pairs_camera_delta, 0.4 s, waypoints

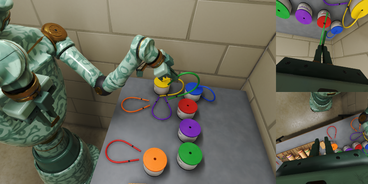R -247 73 490, 3 62 78, 27 -76 59, 18. L 155 -65 743, 67 43 61, 0 -82 57, 6. Camera 805, 0 -69 -73

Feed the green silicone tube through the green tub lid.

R: position x=+0 y=+0 z=+0 | L: position x=+69 y=+87 z=-67 rotation rx=-2.0 ry=+12.5 rz=+4.3 grip=-6
